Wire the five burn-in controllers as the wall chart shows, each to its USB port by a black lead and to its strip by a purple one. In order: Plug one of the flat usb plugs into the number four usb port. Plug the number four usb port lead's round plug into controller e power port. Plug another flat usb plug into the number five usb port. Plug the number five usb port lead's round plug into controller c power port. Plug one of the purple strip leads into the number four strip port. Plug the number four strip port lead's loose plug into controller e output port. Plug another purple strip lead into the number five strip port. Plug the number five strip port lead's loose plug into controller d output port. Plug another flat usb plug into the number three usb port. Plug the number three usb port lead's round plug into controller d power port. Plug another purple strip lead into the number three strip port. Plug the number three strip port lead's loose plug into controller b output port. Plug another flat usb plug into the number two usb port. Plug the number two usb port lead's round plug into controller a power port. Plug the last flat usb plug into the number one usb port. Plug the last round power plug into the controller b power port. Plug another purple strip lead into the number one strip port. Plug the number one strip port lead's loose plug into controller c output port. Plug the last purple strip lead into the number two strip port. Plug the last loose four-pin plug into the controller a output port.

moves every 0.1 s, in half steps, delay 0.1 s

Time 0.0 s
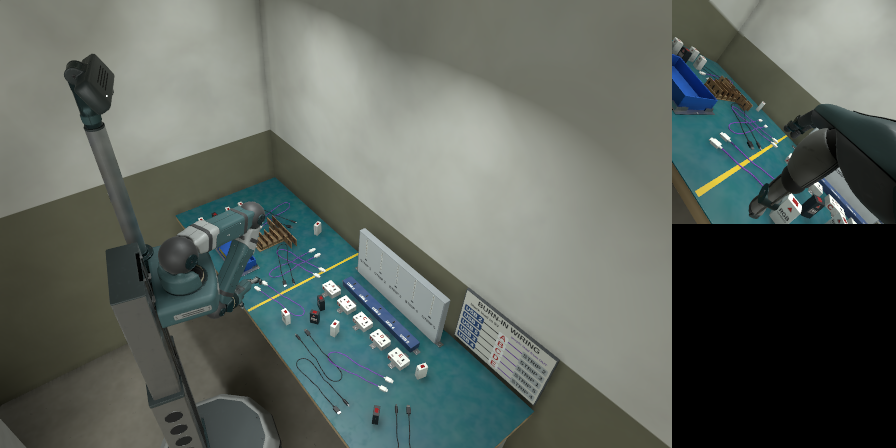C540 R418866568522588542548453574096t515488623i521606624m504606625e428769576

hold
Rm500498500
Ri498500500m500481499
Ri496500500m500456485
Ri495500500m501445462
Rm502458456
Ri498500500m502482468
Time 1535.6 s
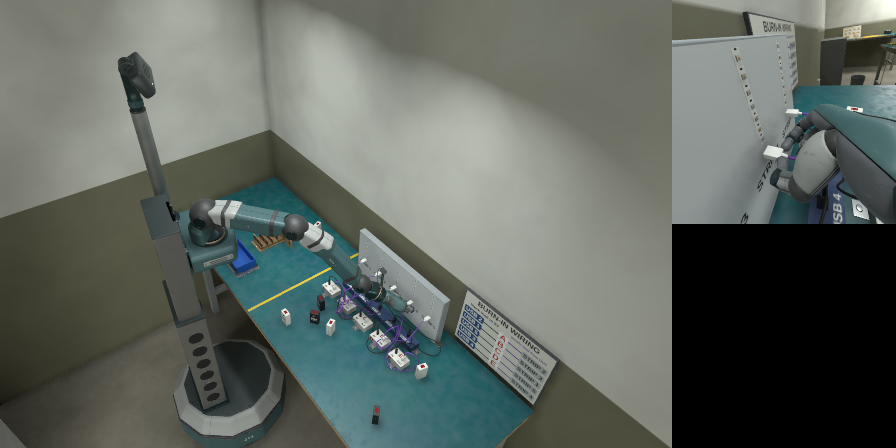C540 R579877565560567543558500418004t516533607i518559609m506545563e467783576

R506498503
R504498501
R504500499
hold
hold
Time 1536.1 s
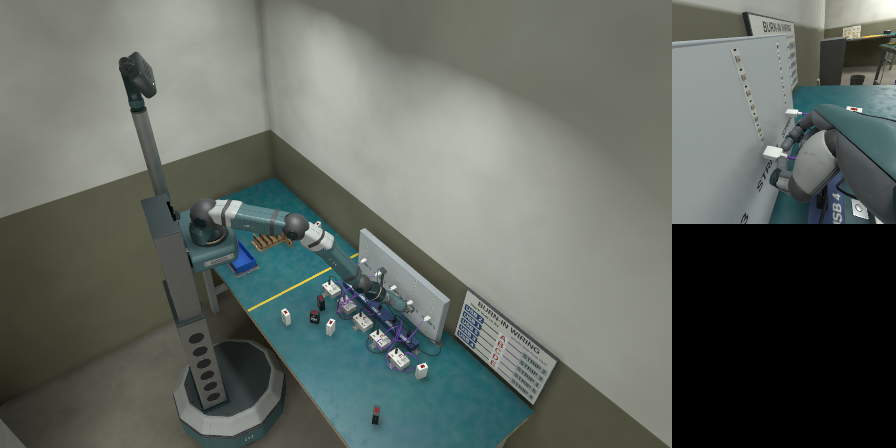C540 R579877565560567543558500418004t516533607i518559609m506545563e467782576

R506498503
R508498503
R510498504
R511498506
R513498506
R513498508
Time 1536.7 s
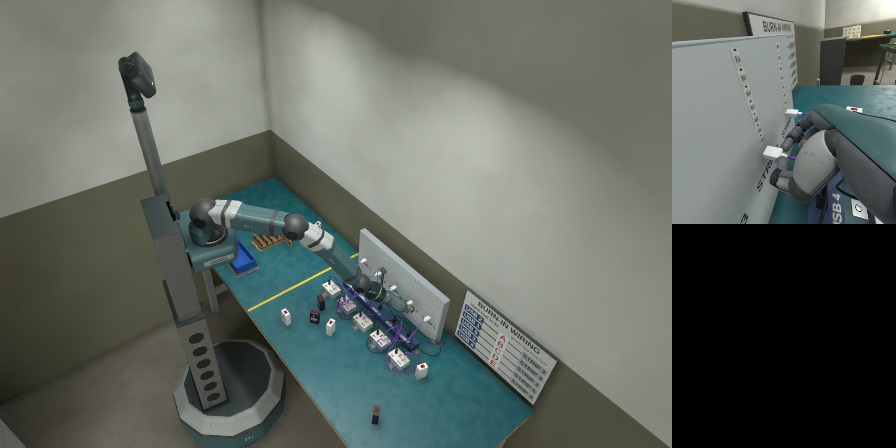C540 R579877565560567543558501418004t516533607i518559609m506545563e467783576

R515498509
R517498509
hold
hold
R513498506
R510498504
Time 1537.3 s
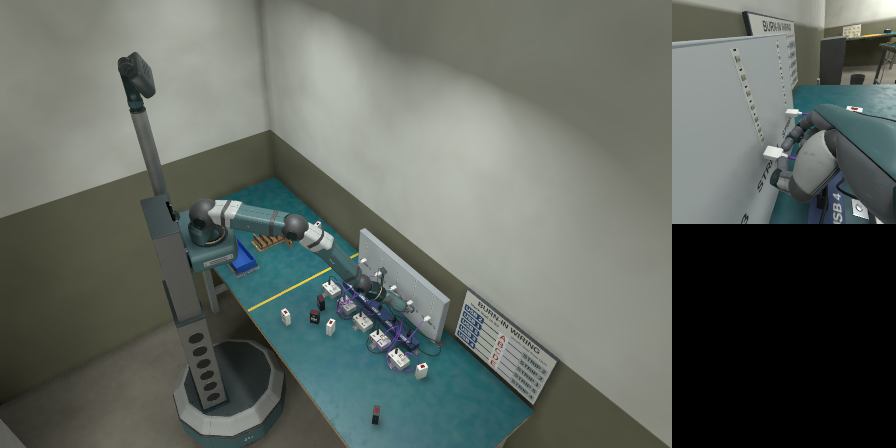C540 R579877565560567543558501418004t515533607i518559609m506545563e467783576

R506498501
R504498499
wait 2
Rt504520486i505478484
Rt501508496i501491496
Rt500499500i500501500
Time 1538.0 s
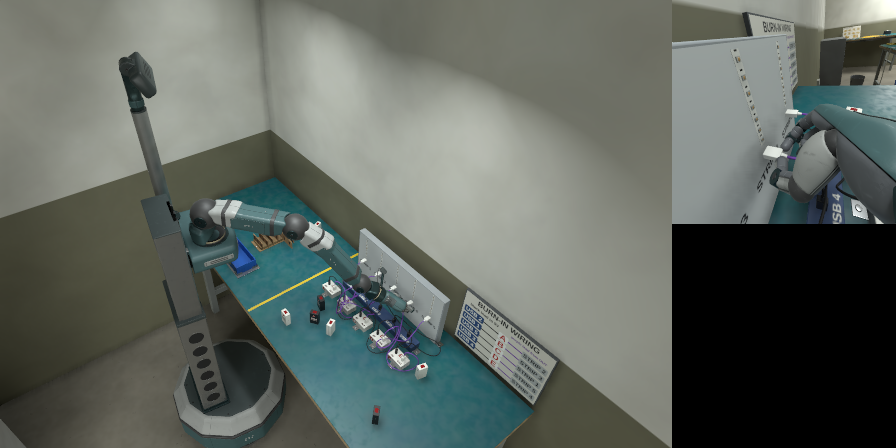C540 R579877565560567543558500418004t516533607i518559609m506545563e467782576

Rt500496501i500503500
R504500501500500500500t500494501i500506500
Rt500487499i499514498m500499505
R500500498t501490499i499510498m500500506
Rt501496499i499505499m500500506
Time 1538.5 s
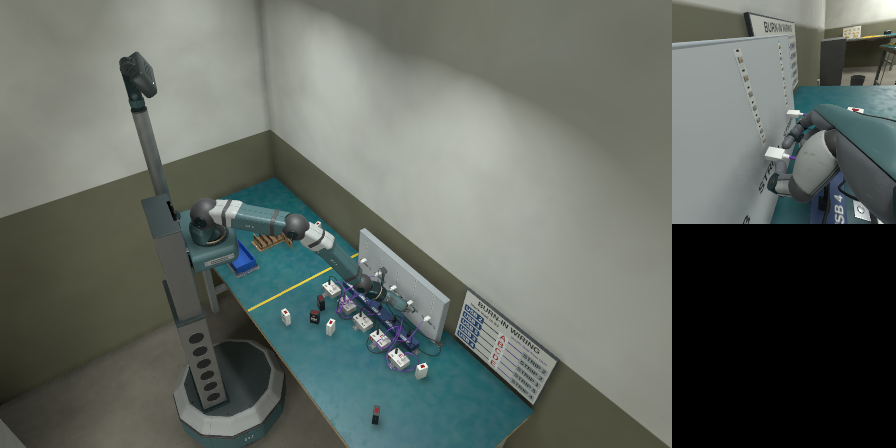C540 R580877565560567543558500418018t515524607i518569608m506544565e467783576

Rt501501500m500500506
Rt501503500i500499500m500499505
R498498500m500499504
R493492495
R487486492500502500500
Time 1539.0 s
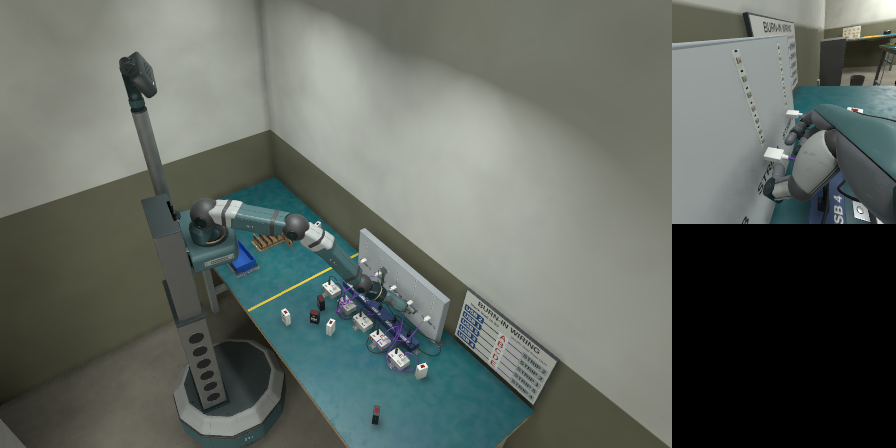C540 R579876565560567543558500418019t517524607i517571608m506544574e467781575

R484480489
R482478487500502500500
R484480487500502500500
R485482491500502500500
R491480494
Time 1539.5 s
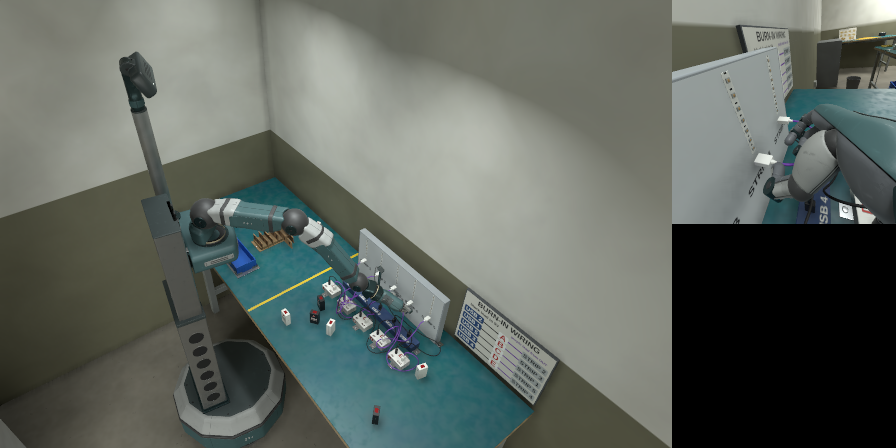C540 R575871561561567542556500417018t517524607i517571608m506544574e466773574

R496472497
R500456500
R498438502
R489424502
R477420504
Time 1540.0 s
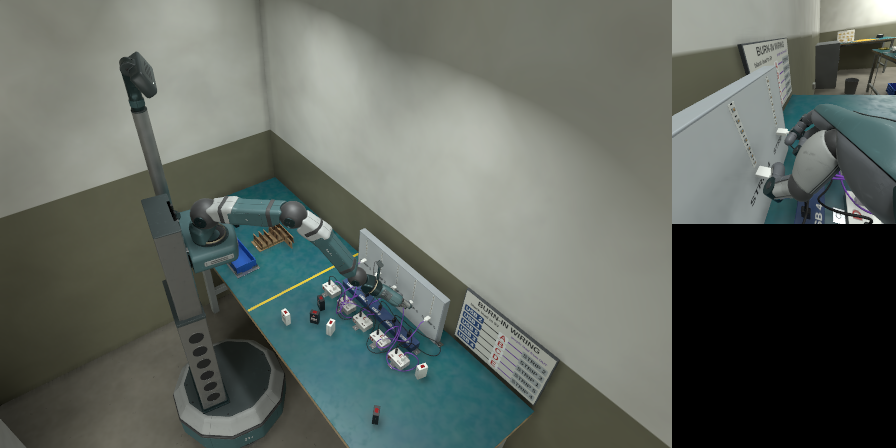C540 R574860561562567541556500417018t517524607i517571608m506544574e464761574

R456426507
R440438510
R423450514
R410458516
R406462517
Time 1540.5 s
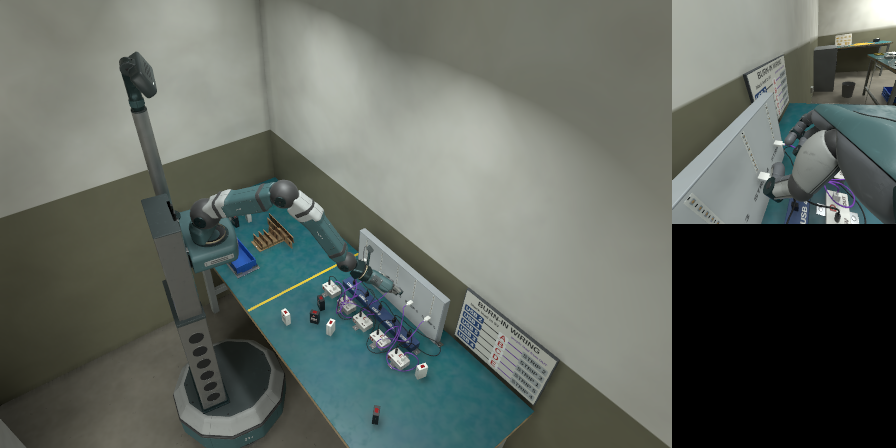C540 R559843563562567541555500417018t517524607i517571608m506544574e455738575

R404464519502500500500
R406464519
R408464517
R418468515500500502500
R431474513
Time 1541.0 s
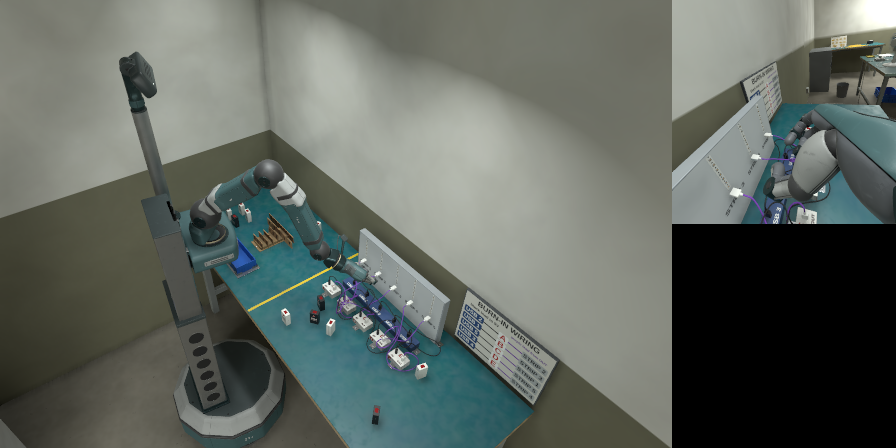C540 R534833567563567540554500416018t517524607i517571608m506544574e443721577

R454482511
R470488509
R487494506
hold
hold
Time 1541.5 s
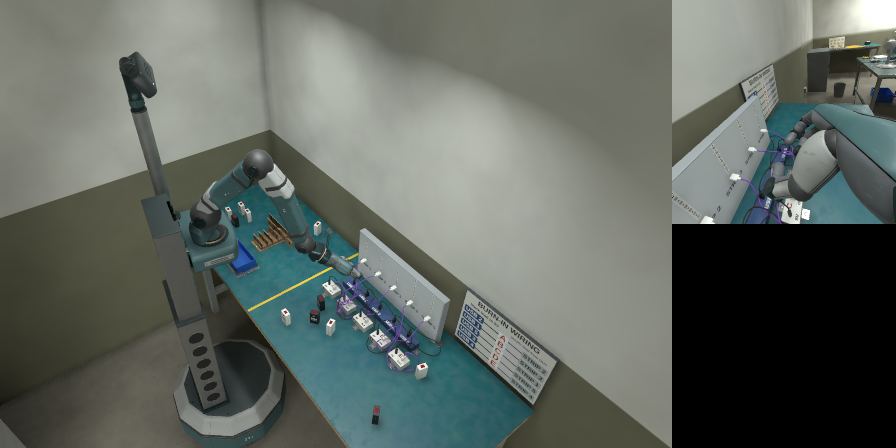C540 R525830569562567540554500416018t517524607i517571608m506544574e439717578

hold
hold
hold
hold
hold
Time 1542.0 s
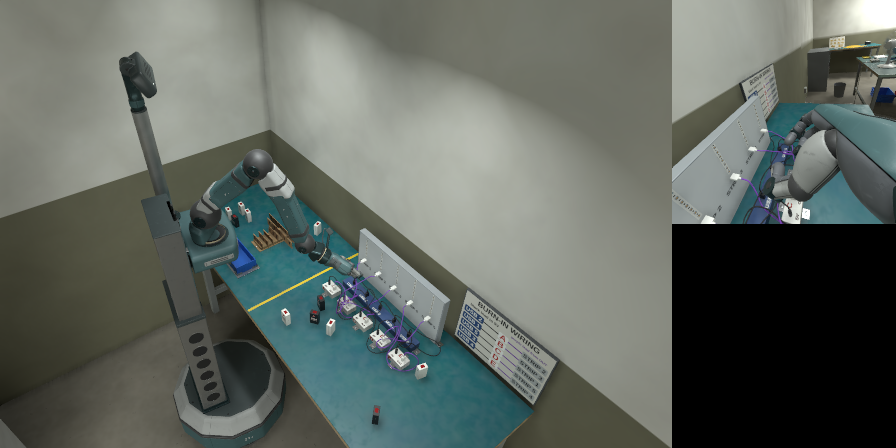C540 R525830569562567540554500416018t517524607i517571608m506544574e439717578

hold
hold
hold
hold
hold
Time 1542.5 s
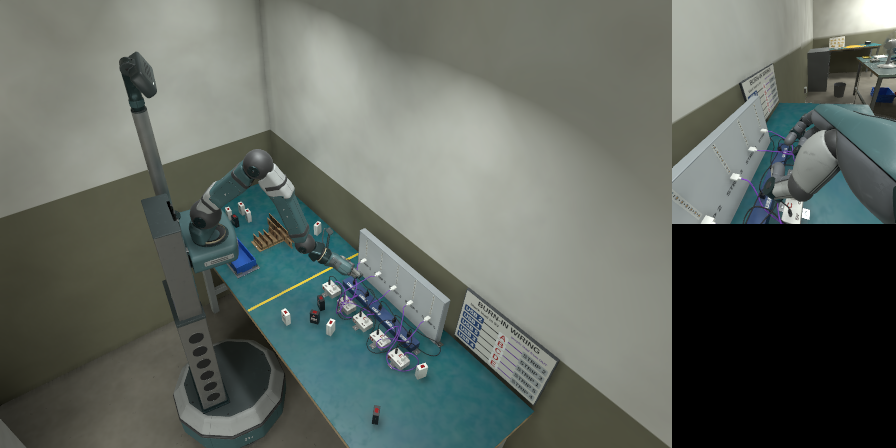C540 R525830569562567540554500416018t517524607i517571608m506544574e439717578

done
